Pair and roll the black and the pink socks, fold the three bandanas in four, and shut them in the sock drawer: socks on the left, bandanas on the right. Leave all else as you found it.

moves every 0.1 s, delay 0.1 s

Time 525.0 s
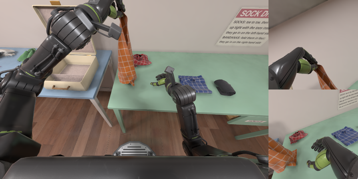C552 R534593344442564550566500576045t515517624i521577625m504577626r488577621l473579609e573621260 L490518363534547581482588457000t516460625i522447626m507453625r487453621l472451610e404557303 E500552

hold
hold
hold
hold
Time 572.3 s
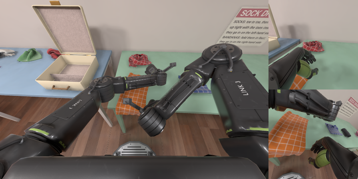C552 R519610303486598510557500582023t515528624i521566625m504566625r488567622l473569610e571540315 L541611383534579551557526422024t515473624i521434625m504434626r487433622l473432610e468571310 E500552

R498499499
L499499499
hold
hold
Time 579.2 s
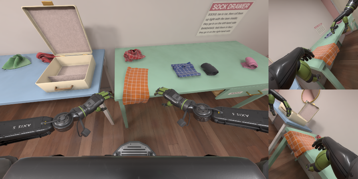C552 R543616327467585541447447566065t514507624i521586625m504587625r487587622l472590609e632554260 L463615318536582545449557436065t515493624i521413625m504413625r487413622l473412610e370557254 E500552

L500500500e500507494
Le500508493
Le500508493
Le500507493
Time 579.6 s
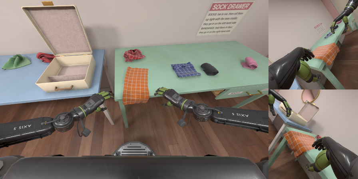C552 R543616327467585541447447566065t514507624i521586625m504587625r487587622l472590609e632554260 L463615319536582545449557436065t515493624i521413625m504413625r487413622l473412610e370559252 E500552

Le500507493
R500499500 Le500508492
Le501509492
Le501508493
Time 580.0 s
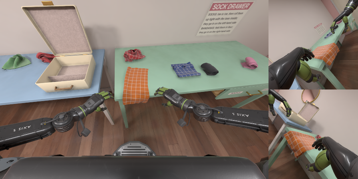C552 R543616327467585541447447566065t514507624i521586625m504587625r487587622l472590609e632554260 L463615319536582545449557436065t515493624i521413625m504413625r487413622l473412610e370563249 E500552

Le501509492
Le501510491
Le502510491
Le502511490
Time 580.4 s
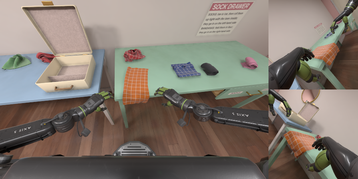C552 R543616327467585541447447566065t514507624i521586625m504587625r487587622l472590609e632554260 L463615319536582545449557436065t515493624i521413625m504413625r487413622l473412610e370567246 E500552

Le503512490
Le503512490
Le504513489
Le504513489
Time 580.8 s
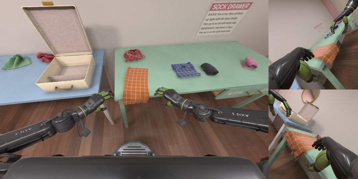C552 R543616327467585541447447566065t514507624i521586625m504587625r487587622l472590609e632554260 L463615319536582545449557436065t515493624i521413625m504413625r487413622l473412610e372572241 E500552

Le505513490
Le506514490
Le506514489
Le506513490
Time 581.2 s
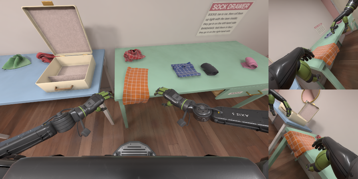C552 R543616327467585541447447566065t514507624i521586625m504587625r487587622l472590609e632554260 L463615319536582545449557436065t515493624i521413625m504413625r487413622l473412610e374577237 E500552

Le507513490
Le506512491
hold
hold
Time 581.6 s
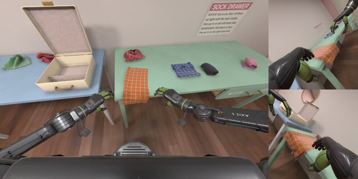C552 R543616327467585541447447566065t514507624i521586625m504587625r487587622l472590609e632554260 L463615319536582545449557436065t515493624i521413625m504413625r487413622l473412610e376583232 E500552

hold
L500499500
Re500503498
Re502507493
Re501511491
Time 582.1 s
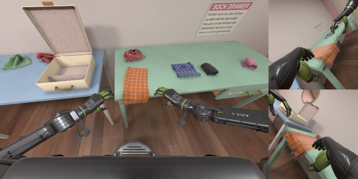C552 R543616327467585541447447566065t514507624i521586625m504587625r487587622l472590609e633555260 L463615319536582545449557436065t515493624i521413625m504413625r487413622l473412610e377583232 E500552

Re501511491
Re500511492
Re500511492
Re500510492
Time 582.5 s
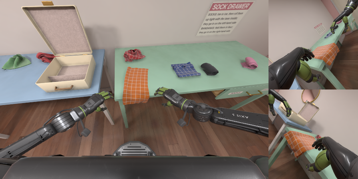C552 R543616327467585541447447566065t515507624i521586625m504587625r487587622l472590609e633559256 L463615319536582545449557436065t515493624i521413625m504413625r487413622l473412610e376583232 E500552

R499499500e500511492
Re499511493
Re499510493
Re499511492
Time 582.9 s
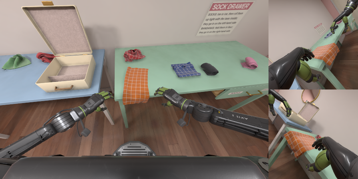C552 R543616327467585541446447566065t515507624i521586625m504587625r487587622l472590609e633564253 L463615319536582545449557436065t515493624i521413625m504413625r487413622l473412610e376583232 E500552

Re499511492
Re499511492
R500499500e498511492
Re498512491
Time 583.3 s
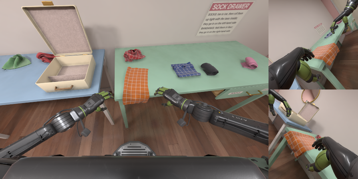C552 R543616327467585541446447566065t515507624i521586625m504587625r487587622l472590609e632569250 L463615319536582545449557436065t515493624i521413625m504413625r487413622l473412610e376583232 E500552

Re497512492
Re496514491
Re496514490
Re496514490
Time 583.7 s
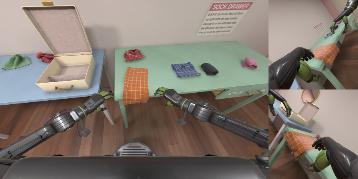C552 R543616327467585541446447566065t515507624i521586625m504587625r487587622l472590609e631574246 L463615319536582545449557436065t515493624i521413625m504413625r487413622l473412610e376583232 E500552

Re495515490
R500499500e493517490
R500499500501500500500e493517489
Re494512493
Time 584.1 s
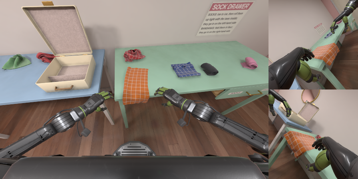C552 R543616327467585541446447566065t515507624i521586625m504587625r487587622l472590609e628581241 L463615319536582545449557436065t515493624i521413625m504413625r487413622l473412610e377583232 E500552

hold
hold
R500502501501499501500t500499500i500501500m500501500r500501500 L503502501502501499500t500501500i500499500r501499500
R499504502503498503500t500498500i500503500m500502500r500502500l500502499 L506505502503501497500t500502500i500498500m500498500r501497500l499496499
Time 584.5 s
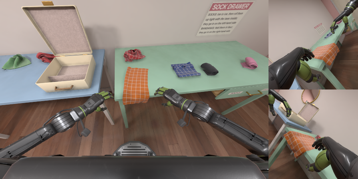C552 R543616327467585541446447565065t515507624i521586625m504587625r487587622l472590609e627584240 L463615319536582545449557436065t515493624i521413625m504413625r487413622l473412610e377583232 E500552

R497507504505497506500 L509509504505501495500r500497500
R496510504507495508500t501497500i499503500m500503500r500503500l500503499 L512513505507501494500t500503500i500497500m500497500r500497500l500496498
R497511505508495509500 L514515506508501494500
R497511505508495508500t500496500i500503500m500503500r500503500l499505498 L515515506508502494500t500504500i500497500m500497500r500497500l500497499
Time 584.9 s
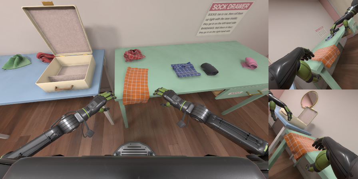C552 R541619328458578545448438558069t515505624i521589625m504589625r487590622l473589609e627585240 L467619320542576550452565441069t515495624i521411626m504411625r488410622l472409609e382591230 E500552

R496511505508495508500 L515514506508502493500
R496511505508495509500t500497500i500503500m500503500r500503500l500503499 L514514506508501493500t500503500i500497500m500497500r500497500l499495498
R496511505508495509500t500498500 L514515506508501493500
R496511505508495508500t500498500i500502500m500503500r500502500l500505498 L514515506508502493500t500503500i500497500m500497500r500497500l500497499
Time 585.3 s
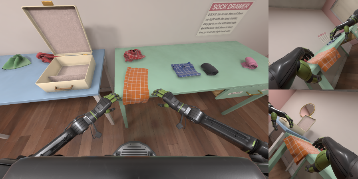C552 R540624331445566551453425546076t515501624i521592625m504592625r487593622l473591609e625587243 L474625323550565558458576451076t515499624i521408626m504408625r488407622l472407608e391603228 E500552

R495511506508494508500l500503499 L513513506508502494500
R495510508507493509500r500501500 L512511507507501494500t500502500i500498500m500498500r500498500l499496498
R495509509506493509500 L511510508506502494500
R495508510506493508500 L509508509506502494500t500501500i500498500m500498500r500498500l500498499
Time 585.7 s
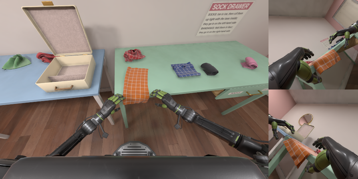C552 R537627333434554552458416534080t515499624i521594625m504595625r487594622l473595607e621592249 L480630326556553563464585461081t515501624i521405626m504405625r487405622l473405607e401611228 E500552

R495507511506492508500 L508507509506502494500
R495507511505492508500 L508506508506501495500t500501500
R496505508503494506500 L506504507504501496500m500499500l499497499
R497503505502496503500 L504503504502501497500
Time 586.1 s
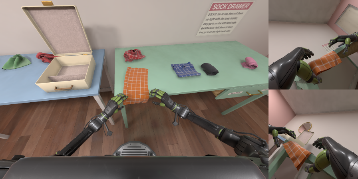C552 R535631338421538548468407520080t515499624i521594625m504595625r487595622l472596607e614598258 L485633330563541566472591471084t515503624i522403626m504404625r487403622l473405607e408616233 E500552

R499501502501498501500
L500500500501500500500
hold
hold
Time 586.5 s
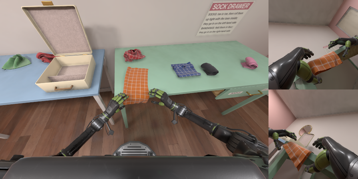C552 R534632339418535545470406517080t515499624i521594625m504595625r487595622l472596607e611600261 L486634331565537567474593473085t515503624i522403626m504403625r487403622l472403606e410617234 E500552

hold
hold
hold
R500499501 L499500499
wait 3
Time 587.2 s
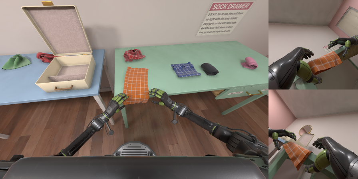C552 R534632340418535545470406517080t515499624i521594625m504595625r487595622l472596607e611600261 L486634331564537567474593473085t515503624i522403626m504403625r487403622l472403606e410617234 E500552

R499499500 L500499500
R498499501 L501499501
R497499503501500500500 L502499503
R496500504 L502499503
R496499504 L502499503
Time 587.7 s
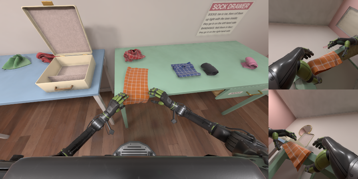C552 R534632341418534545470406517080t515499624i521594625m504595625r487595622l472596607e610600261 L487634332564537567474593473085t515503624i522403626m504403625r487403622l472403606e410617235 E500552

R496499504 L502499503
R496499504 L502498503
R496499504 L502498503
R496499504 L502499503
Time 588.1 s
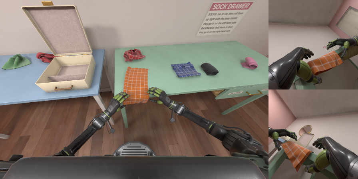C552 R532632343418534545470406516080t515499624i521594625m504595625r487595622l472596607e609601263 L488634333564537567474593474085t515503624i522403626m504403625r487403622l472403606e411618236 E500552

R496499504 L502500503
R496499503 L501499503
R495499502 L501499503499499500500
R495499502 L501499503
